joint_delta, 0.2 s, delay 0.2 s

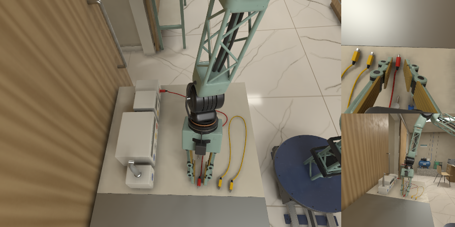R joints 4 56 113 -100 -26 24, 764 87 29, 12 42 -90, 96 -28 0, 32. Torso joints 295. Base. Camera 806 285 818, 3 -53 -85, -99 13 -11

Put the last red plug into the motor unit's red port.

R500502499502499498482 B500500500
